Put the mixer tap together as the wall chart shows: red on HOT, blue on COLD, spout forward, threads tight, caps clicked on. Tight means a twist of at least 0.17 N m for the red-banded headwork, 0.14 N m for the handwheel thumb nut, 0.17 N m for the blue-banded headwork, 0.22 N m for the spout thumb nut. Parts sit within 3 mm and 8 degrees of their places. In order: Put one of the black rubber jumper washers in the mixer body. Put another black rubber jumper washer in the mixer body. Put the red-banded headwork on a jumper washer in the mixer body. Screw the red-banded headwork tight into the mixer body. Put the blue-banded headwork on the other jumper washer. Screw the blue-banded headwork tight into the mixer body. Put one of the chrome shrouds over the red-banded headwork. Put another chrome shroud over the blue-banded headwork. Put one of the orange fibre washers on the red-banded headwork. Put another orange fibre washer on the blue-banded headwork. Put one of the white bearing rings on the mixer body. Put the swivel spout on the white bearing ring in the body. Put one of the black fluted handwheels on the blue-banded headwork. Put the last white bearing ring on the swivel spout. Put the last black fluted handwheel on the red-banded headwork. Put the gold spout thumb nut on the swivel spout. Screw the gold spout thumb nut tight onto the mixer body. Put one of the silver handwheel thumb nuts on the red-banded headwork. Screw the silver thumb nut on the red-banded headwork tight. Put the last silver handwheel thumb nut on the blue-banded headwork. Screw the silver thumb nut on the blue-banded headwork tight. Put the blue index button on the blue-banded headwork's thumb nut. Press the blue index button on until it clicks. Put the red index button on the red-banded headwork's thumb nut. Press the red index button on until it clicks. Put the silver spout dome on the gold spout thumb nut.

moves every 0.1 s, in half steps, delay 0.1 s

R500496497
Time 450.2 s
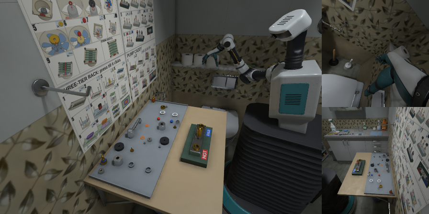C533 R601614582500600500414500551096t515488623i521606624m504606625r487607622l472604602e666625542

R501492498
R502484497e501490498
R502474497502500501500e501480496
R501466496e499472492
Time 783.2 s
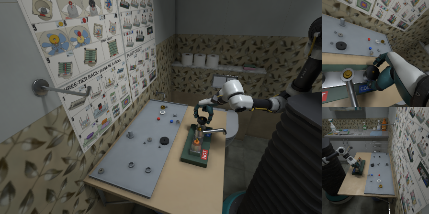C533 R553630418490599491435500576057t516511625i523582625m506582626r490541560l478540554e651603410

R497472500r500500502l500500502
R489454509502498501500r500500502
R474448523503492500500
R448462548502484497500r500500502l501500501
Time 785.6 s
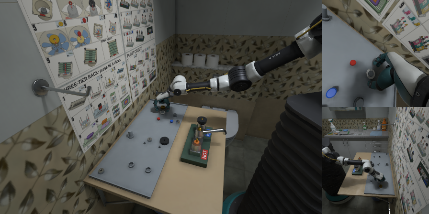C533 R500649469500600500406500534056t515512625i523582625m506582626r490540566l479539560e594580429

hold
hold
R504496498
R507494497
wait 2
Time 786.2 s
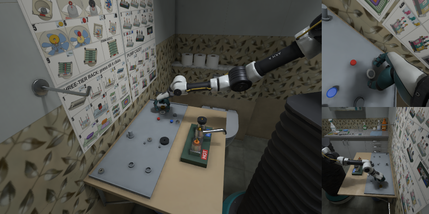C533 R501648469500600500406500534056t515512625i523582625m506582626r490540566l479539560e595581429

hold
R502500497t500501500m500499500
R501506498t501510499i500495500m500495499r500500499l500500499
R501512498t500503500i500497500m500497500r500501500l501500500
R504516498t501513499i500493500m500493499r500500499l500501499
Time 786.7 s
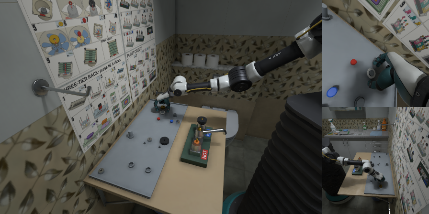C533 R500650469500600500406500534053t515514625i523581625m506581625r490540566l479539560e594580428

R504512498t500497500i500499500m500500501r500500501l500501500
R504506498m500501500
Ri500502500l500500501
Rm500501500
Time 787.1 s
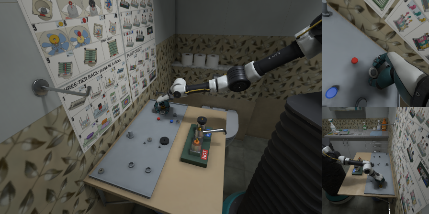C533 R500653469500600500406500534045t515518624i523577625m506578626r490540566l478540559e592579427

hold
hold
Rt500506500i500495500m500495500
hold
Ri500495500m500495500
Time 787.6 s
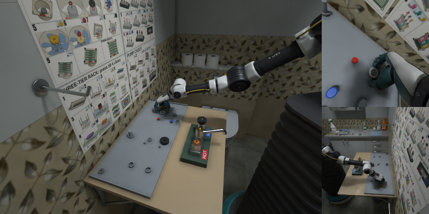C533 R501653469500600500406500534045t515517624i523576626m506577626r490540567l478539560e592579427

Rt500504500i500495500m500495500
Rt500504500i500495500m500495500
Ri500495500m500495500
Rt500504500i500495500m500495500
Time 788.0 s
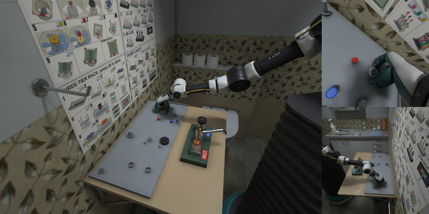C533 R501653469500600500406500534033t515522624i523570626m506570625r490540567l478539560e592579427

Rt500499500i500499500m500494500
Rt500503499i500498499m500498499r500500499
Rt500510498i500495499m500497498r500500498l501500498
Rt501518496i499492498m500494497r500500497
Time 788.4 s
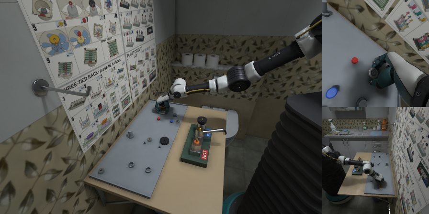C533 R500653469500600500406500534032t515521625i524568626m506568626r490540566l478539560e592579427

Rt501518496i499492498m499493497r500500497l501500497
Rt502518496i499491498m499492497r500500497
Rm499491497r500500497l501500497
Rt501512498i499494499m500494499r500500497
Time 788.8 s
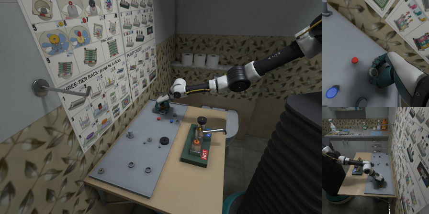C533 R501653469500600500406500534029t515524624i524567625m506568625r490540563l479539557e592579427

Rm500494498r500500497l500500498
Rr500500497l500500498
R503492500l500500498
R503488500
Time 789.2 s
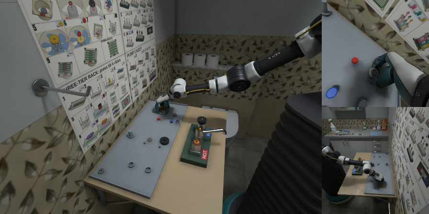C533 R501653469500600500406500534029t515524625i524567626m506568625r490540559l479540554e592579427

R504482498r500501498l500501498
R504474498
R506466495501498498500
R508460489500496500500r499501499l500501499
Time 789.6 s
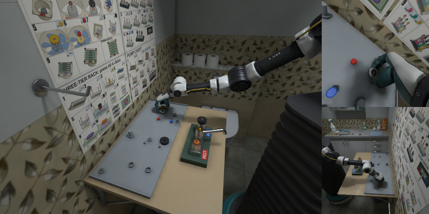C533 R501650469500600500406500534029t515523625i524567626m506568625r491541557l479540552e594580428

R516458477500492500500
R522454469500488500500
R529454460500482500500t501514496i499493498r500502499
R535456449498478499500t501516496i499492498m500493498
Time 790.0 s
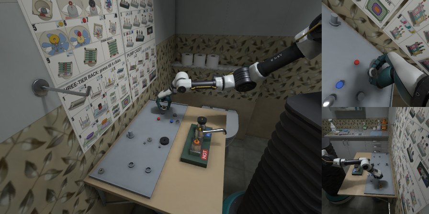C533 R504641464500600501404500527029t515524625i524567626m506568625r490541556l478541551e602584433

R540460438498474499500t501518495i499491497m500492497
R546460430500470500500
R552462422500466500500
R555464414498464499500
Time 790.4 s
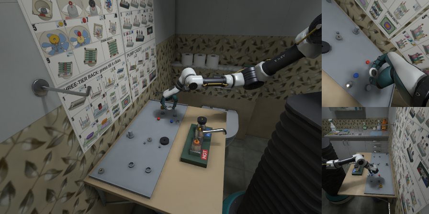C533 R513633451500600501400499507028t515524624i524567625m506568625r490543556l478541551e615585440

R560466407498462499500
R564466401498458499500
R566470395498454499500
R565474397498454499500
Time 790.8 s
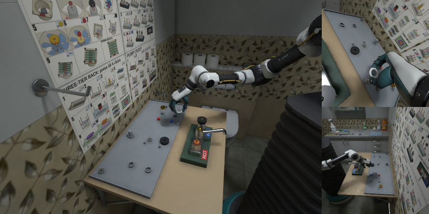C533 R526626431500600501402500478028t515524624i524567625m506568625r490543556l478541551e627584447

R565480397498456499500
R566484395498456499500
R559490405498460499500
R550496418498464499500
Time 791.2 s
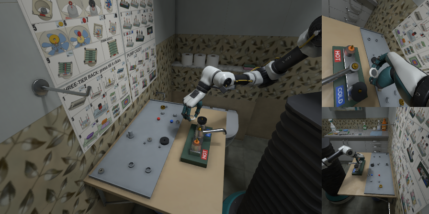C533 R539622410499600501414500449028t515524624i524567625m506568625r490543556l478541551e635586446

R535506441498474499500
R519516467498486499500
R506522485t502515496i499493498m500493498
R501520496t502512498i499494499m500494499
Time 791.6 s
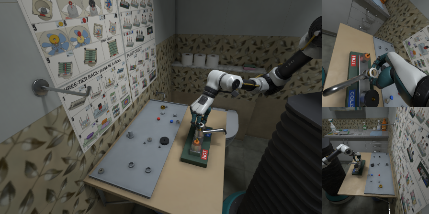C533 R546624399499600500423500436028t515524624i524567625m506568625r490543556l478541551e638592437

R500514497
R500510497t502512497
hold
R500500497
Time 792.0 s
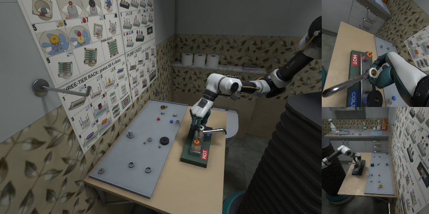C533 R546628399500600500423500436029t516524624i524567625m506568626r490543556l478541551e639594435

hold
hold
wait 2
R497500498
hold
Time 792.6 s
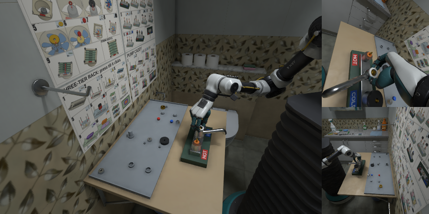C533 R546628399500600500423500436029t516524624i524567625m506568626r490543556l478541551e639594434

hold
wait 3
Rt500512498m500494498
hold
hold
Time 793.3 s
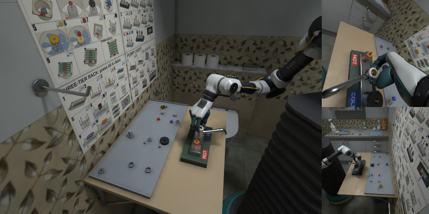C533 R546628399500600500423500436029t516524624i524567625m506568626r490543556l478541551e639595434

hold
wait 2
R500500497
R500502497
R500504497
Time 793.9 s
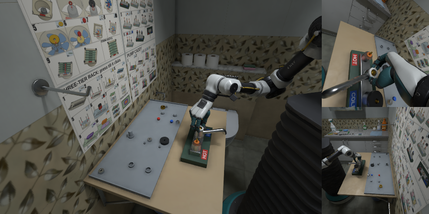C533 R546629399500600500423500436029t515523624i524567625m506568626r490543556l478541551e639595434

R501504498
R501502498
R501502498
Rt501513497
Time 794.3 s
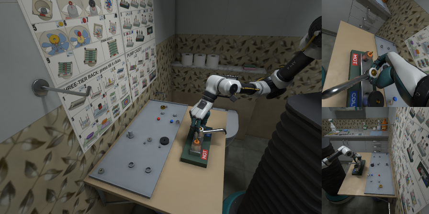C533 R546630399500600500423500436029t515524624i524567625m506568626r490543556l478541551e639595433

Rt501515496i498492498m500493497
Rt501517496m500492497
Rt501513497i499493498m500494498
Rt500504499i500498499m500498499
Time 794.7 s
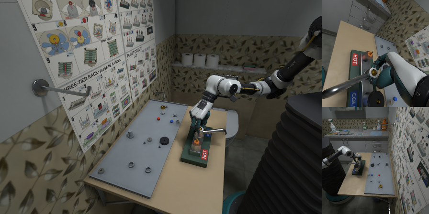C533 R546630399500600500423500436029t515524624i523567625m507568625r490543556l478541551e639595433

Rt500499500i501501500m500501500
Rt500497500i500503500m500503500
Rt500495500i500505500m500505500
Rt500483500i500518500m500518500r500498504l500500503
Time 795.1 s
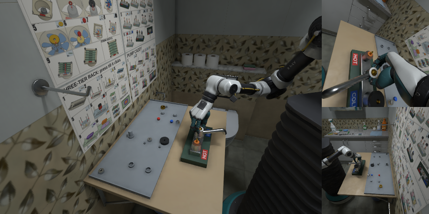C533 R546630399500600500423500436033t515522624i524570625m507570626r490543556l478541551e639595433

Rt500486500m500516500r500499504l500499503
Rt500491500i500511500m500511500r500498507l501498506
Rl500499503
Rr500500504l500500503
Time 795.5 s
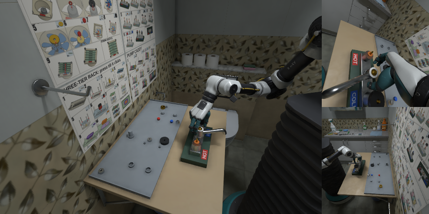C533 R546630399500600500423500436063t515508624i524586626m507586626r490541561l479540556e639595433

R500494497r500500502l500500502
R500482497m500499500r500500502
R496470499
R472468502501514498500r500500502l500500501
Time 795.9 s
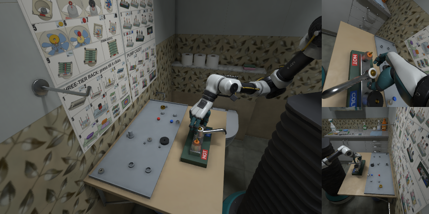C533 R546628399500600500423500436063t515508624i524586626m507586626r490541565l478540558e639595434

R439472505500532500500
R407498509500548500500
R386526511500558500500
R379546511500562500500l501499501
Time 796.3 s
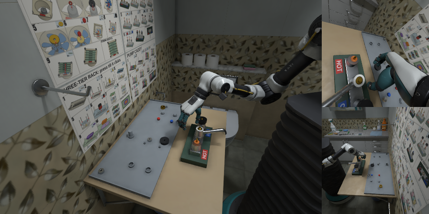C533 R531626401500600499409500458063t515508624i524586626m507585626r490541566l478540559e630598426

R384554510502560501500
R403556508504554501500
R421556507503544502500
R449548505503528502500
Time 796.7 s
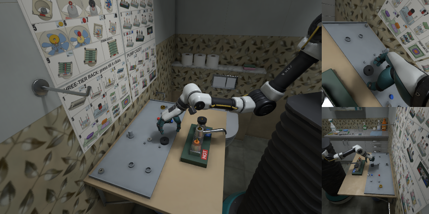C533 R508638403501600499400501498063t515508624i524586626m507585626r490541566l479539560e612599405

R478538504503514502500
R494528501
R500520500500502503500
R501514498
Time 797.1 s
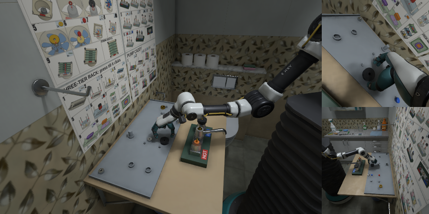C533 R502646404500600500400500508063t515508624i524586626m507585626r490541566l479539560e606597400

R501510498
hold
hold
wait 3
R506496499
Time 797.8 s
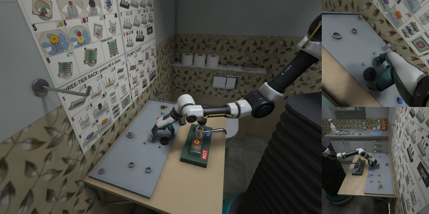C533 R502648404500600500400500508063t515508624i524586626m507585626r490541566l479539560e606597399

hold
hold
hold
R500502500
R501508498
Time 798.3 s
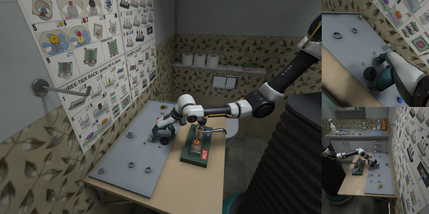C533 R503648404500600500400500508063t515508624i524586626m507585626r490541566l479539560e607598399

R503514500
R503518500
R501516498
R501510498
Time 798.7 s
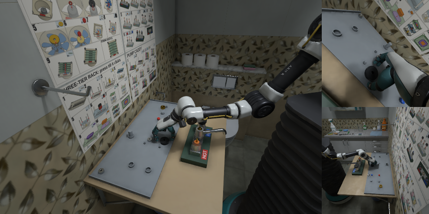C533 R503651404500600500400500508063t515508624i524586626m507585626r490541566l479539560e607598399

hold
hold
hold
Rt500505500i500495500m500495500
hold
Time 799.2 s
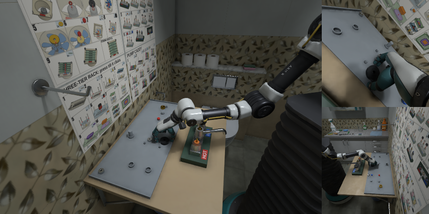C533 R503653404500600500400500508063t515508624i524586626m507585626r490541566l479539560e606598399

Rt500505500i500495500m500495500
Rt500504500i500495500m500494500
Rt500504500i500495500m500494500
Rt500504500i500495500m500494500
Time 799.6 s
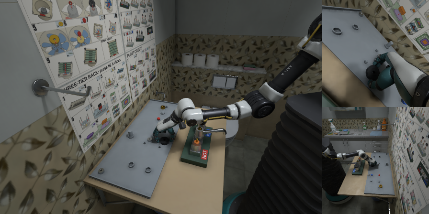C533 R503653404500600500400500508051t515513624i524580626m507579626r490541566l479539560e606598399

Rt500504500i500495500m500494500
Rt500504500i500494500m500497500
Rt500499500i500494500m500500499
Rt500504500i500498500m500497499
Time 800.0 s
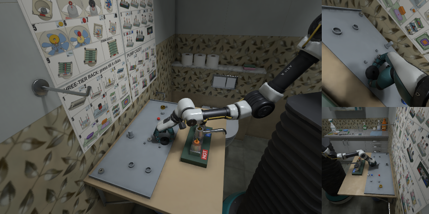C533 R503653404500600500400500508043t515516625i524574626m507574626r490541566l479539560e606598399

Rt501511498i499496499m500494498r500500498l500501498
Rt501519497i499494498m499491498r500500497l500500497
Rt502519496i499492498l501500497
Rt501519496i499490498m500490497r500500497l501500497
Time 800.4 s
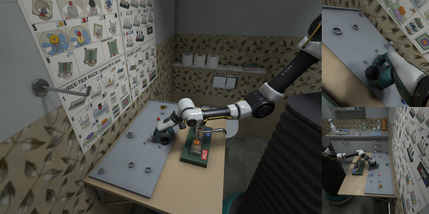C533 R503653404500600500400500508041t515517624i524573626m506573625r490541565l479539558e606598399

Rr500500497
Rt501518497l500500498
Rr500500497l500500498
R502494497
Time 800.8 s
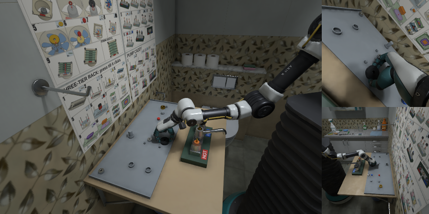C533 R503653404500600500400500508040t515518624i524573625m506572625r490540561l479539555e606598399

R502488497r500500497l500501498
R504478498
R513462492500494500500
R523450485500486500500r499501498l500501498
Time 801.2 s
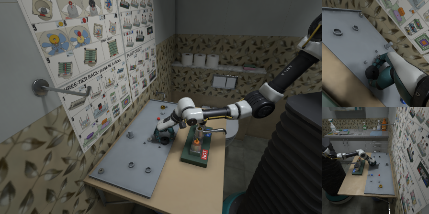C533 R503651404500600500400500508040t515517624i524573625m507572625r491540558l479540553e607598399

R540442472500476500500
R556434464500466500500
R572428456501456498500r500501499l500501499
R582422448501450498500
